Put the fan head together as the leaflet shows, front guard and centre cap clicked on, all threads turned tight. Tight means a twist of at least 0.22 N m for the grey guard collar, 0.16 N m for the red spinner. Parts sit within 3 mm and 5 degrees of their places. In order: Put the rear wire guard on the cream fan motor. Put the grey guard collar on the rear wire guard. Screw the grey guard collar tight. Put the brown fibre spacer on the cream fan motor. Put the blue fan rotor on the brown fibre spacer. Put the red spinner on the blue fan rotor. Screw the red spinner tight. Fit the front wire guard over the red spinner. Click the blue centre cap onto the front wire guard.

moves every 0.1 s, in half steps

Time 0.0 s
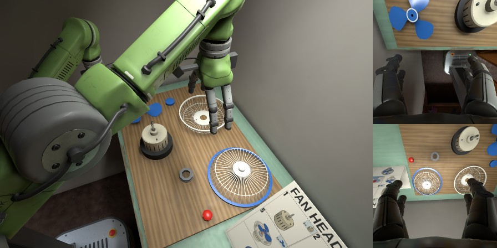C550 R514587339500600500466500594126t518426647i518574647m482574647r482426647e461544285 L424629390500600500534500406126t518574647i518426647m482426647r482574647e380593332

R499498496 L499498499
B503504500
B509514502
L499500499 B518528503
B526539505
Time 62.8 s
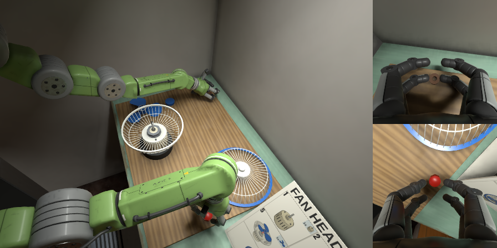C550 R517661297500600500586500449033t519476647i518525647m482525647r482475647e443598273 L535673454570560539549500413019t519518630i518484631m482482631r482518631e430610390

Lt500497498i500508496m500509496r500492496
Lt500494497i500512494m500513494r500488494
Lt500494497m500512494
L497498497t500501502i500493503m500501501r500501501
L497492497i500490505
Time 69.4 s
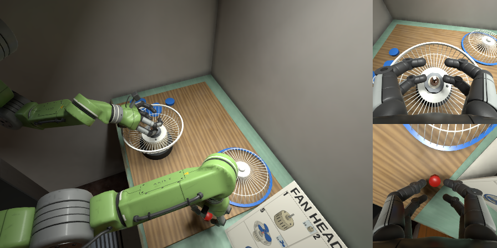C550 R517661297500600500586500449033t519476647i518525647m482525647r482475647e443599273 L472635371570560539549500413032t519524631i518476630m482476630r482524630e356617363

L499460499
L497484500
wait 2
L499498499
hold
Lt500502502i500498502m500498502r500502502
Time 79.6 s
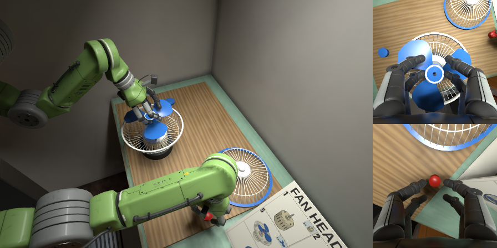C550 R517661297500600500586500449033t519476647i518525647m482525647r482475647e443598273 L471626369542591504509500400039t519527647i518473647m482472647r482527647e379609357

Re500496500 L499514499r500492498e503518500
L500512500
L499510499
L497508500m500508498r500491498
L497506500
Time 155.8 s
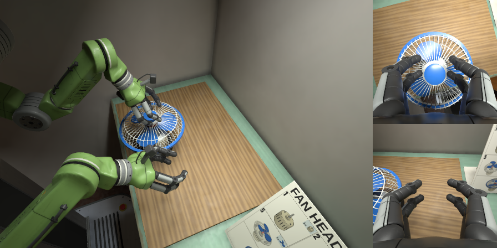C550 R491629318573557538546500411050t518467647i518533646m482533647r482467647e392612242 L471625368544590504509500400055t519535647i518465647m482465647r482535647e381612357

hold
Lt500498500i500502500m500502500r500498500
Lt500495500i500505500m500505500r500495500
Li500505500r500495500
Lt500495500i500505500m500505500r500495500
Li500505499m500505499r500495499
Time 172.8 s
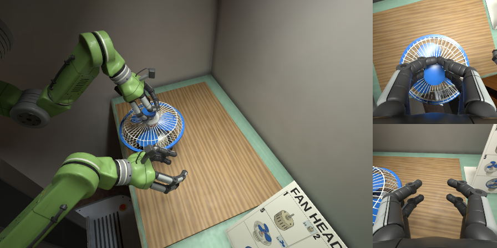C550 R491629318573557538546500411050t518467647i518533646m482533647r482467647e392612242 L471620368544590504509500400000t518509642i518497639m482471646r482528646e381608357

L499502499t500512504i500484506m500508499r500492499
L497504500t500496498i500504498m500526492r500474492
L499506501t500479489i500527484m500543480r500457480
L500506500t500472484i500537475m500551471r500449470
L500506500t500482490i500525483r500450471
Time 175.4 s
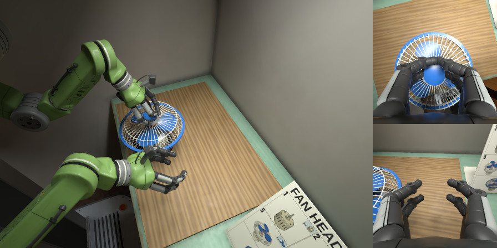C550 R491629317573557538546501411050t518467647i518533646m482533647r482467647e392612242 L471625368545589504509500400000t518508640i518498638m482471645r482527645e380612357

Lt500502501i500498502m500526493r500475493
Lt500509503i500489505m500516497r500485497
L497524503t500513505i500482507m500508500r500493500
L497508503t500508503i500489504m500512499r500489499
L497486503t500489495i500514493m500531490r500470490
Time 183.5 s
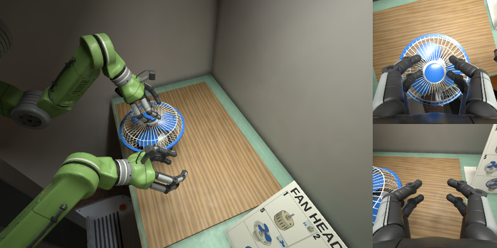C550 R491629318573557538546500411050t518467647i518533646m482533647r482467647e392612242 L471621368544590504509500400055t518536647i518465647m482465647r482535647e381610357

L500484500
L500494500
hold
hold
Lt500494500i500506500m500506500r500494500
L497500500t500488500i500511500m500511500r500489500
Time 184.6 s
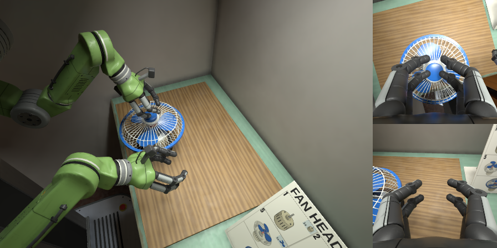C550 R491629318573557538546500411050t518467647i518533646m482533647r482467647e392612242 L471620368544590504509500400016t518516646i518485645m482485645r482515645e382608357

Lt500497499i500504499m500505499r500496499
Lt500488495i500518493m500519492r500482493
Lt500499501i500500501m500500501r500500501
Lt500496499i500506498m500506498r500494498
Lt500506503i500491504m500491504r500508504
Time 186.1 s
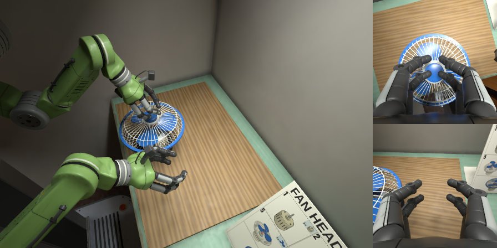C550 R491629317573557538546501411050t518467647i518533646m482533647r482467647e392612242 L471622368545589504509500400014t518515646i518485647m482485646r482515646e381610357

L499528501
L499532501
L499534501m500499502
Lr500502502
hold
Lr500502503
hold
Lm500499503r500503503
Lr500503503
hold
Lr500504503
L500528503m500499503
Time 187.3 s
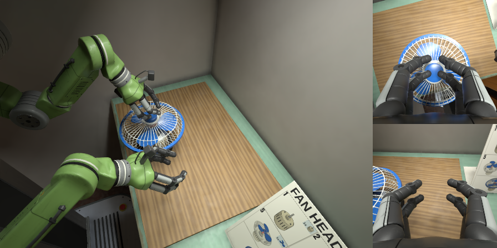C550 R491629317573557538546501411050t518467647i518533646m482533647r482467647e392612242 L471622368545589504509500400014t518515647i518485647m482485646r482514646e381610357

L500516503r500504503
L499504501r500504503
L499494501
L500490500t500505500i500495500m500492501r500510502e504498499
L500488500t500511500i500489500m500485500r500515500e506500500
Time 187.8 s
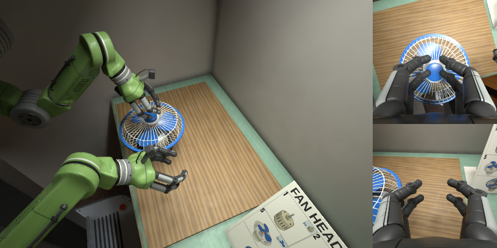C550 R491629318573557538546500411050t518467647i518533646m482533647r482467647e392612242 L471620368543590504509500400019t518517647i518483647m482482649r482520649e381609357

Lt500515500i500485500m500484498r500514498e503500500
Lt500516500i500484500m500485498r500513498
hold
hold
Li500497500
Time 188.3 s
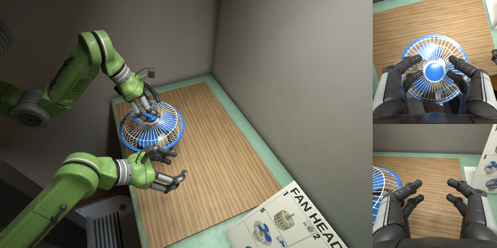C550 R491629318573557538546500411050t518467647i518533646m482533647r482467647e392612242 L471620368544590504509500400054t518535647i518466647m482465647r482535647e382609357

hold
hold
L499510499
L497518500
L499524501
L500522500
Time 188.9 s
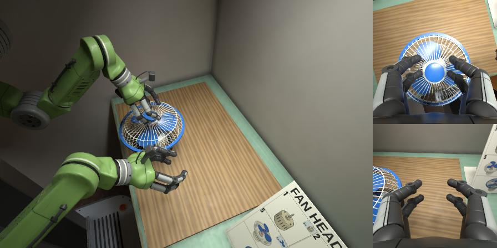C550 R491629318573557538546500411050t518467647i518533646m482533647r482467647e392612242 L471623368544590504509500400055t518536647i518465647m482465647r482536647e381610357

L500516500
L500508500
hold
hold
Lt500497500i500503500m500503500r500497499
Lt500495500i500505500m500505500r500494499
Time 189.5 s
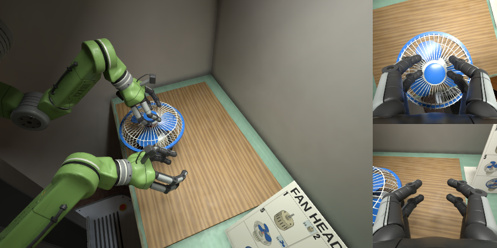C550 R491629318573557538546500411050t518467647i518533646m482533647r482467647e392612242 L471625368544590504509500400053t518534647i518466647m482466647r482534647e380611357

Lt500495500i500505500m500505500
Lt500495500i500505500m500505500r500495500
Lt500493498i500511498m500511498r500490498
Lt500486496i500521494m500521494r500479494
Lt500501500i500499500m500502500r500498500
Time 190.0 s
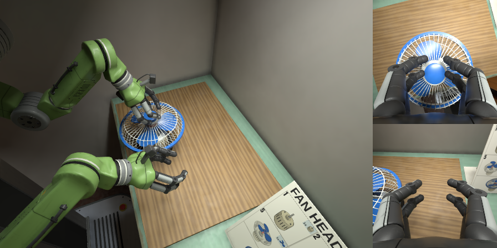C550 R491629318573557538546500411050t518467647i518533646m482533647r482467647e392612242 L471625368544590504509500400023t518521644i518482644m482471646r482529646e380611357

L499496499t500505502
L499492499
L497492500r500497500
L499492501m500503499
Lm500504499r500497500
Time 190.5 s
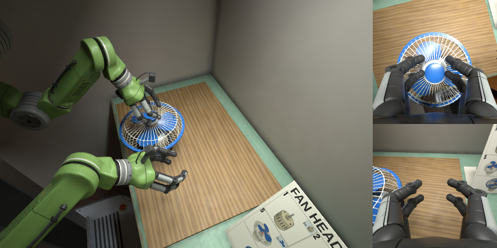C550 R491629318573557538546500411050t518467647i518533646m482533647r482467647e392612242 L471624368544590504509500400041t518528647i518472646m482471647r482530647e380611357

L499498499r500497500
Lr500497500
hold
Lt500503500i500497501m500499500r500500499
Lt500508500i500492501m500493500r500507500
Lt500509500i500491500m500490500r500510500
hold
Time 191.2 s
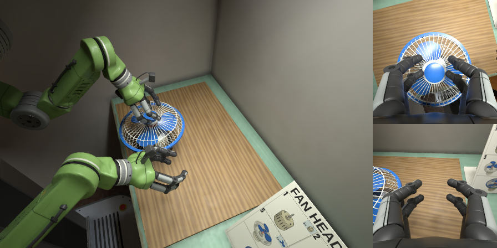C550 R491629318573557538546500411050t518467647i518533646m482533647r482467647e392612242 L471623368544590504509500400054t518535647i518466647m482466647r482534647e380610357

Lm500496500r500504500
hold
L500496500
L501478501
L503462503
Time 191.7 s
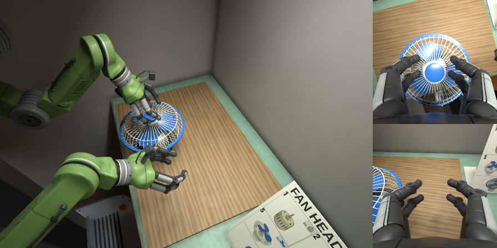C550 R491629318573557538546500411050t518467647i518533646m482533647r482467647e392612242 L471622368544590504509500400060t518538647i518462647m482462647r482538647e381610357

L510462510e525482504
L520478522500502500500e537494507
Re500500500 L541496544500506500500e555502515
L556508568500508500500e563502521
L559516595500510500500e565500532
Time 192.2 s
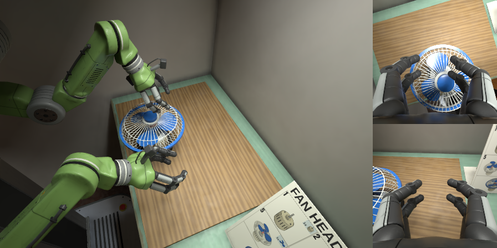C550 R491629318573557538546500411050t518467647i518533646m482533647r482467647e392612242 L478618377543590502505500400060t518538647i518462647m482462647r482538647e392607360

Re500502500 L551520614501512499500e562504543
L530522626501514499500
L505522632501514499500
L474524628500514497500
L450522620502514496500
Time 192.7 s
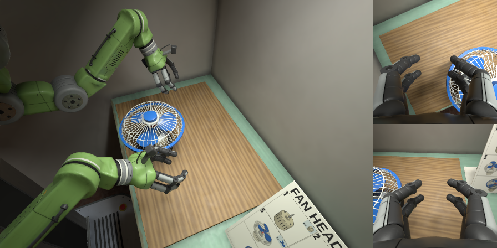C550 R491629318573557538546500411050t518467647i518533646m482533647r482467647e392612242 L483624411543590495492499400060t518538647i518462647m482462647r482538647e403607372

Re500498500 L430522604503514497500e482510536
L421520582503512500500e478510526
L427514554501508501500
L441512530501506501500
L467504512
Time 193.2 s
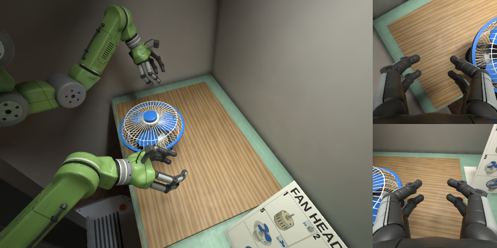C550 R491629318573557538546500411050t518467647i518533646m482533647r482467647e392612242 L467628426543590493484500401060t518538647i518462647m482462647r482538647e397608378

hold
L499500499500500500500
hold
hold
L499498499
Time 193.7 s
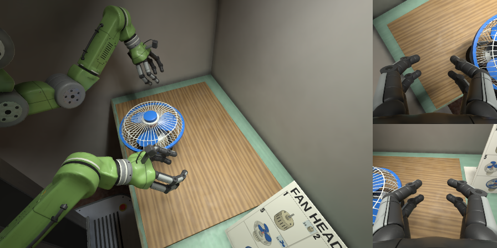C550 R491629318573557538546500411050t518467647i518533646m482533647r482467647e392612242 L466629427543590492483500401060t518538647i518462647m482462647r482538647e397608378

hold
hold
hold
hold
hold
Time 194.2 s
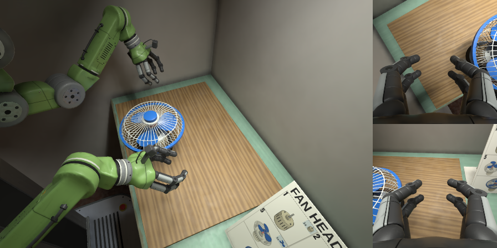C550 R491629318573557538546500411050t518467647i518533646m482533647r482467647e392612242 L466629427543590492483500401060t518538647i518462647m482462647r482538647e397608378

done
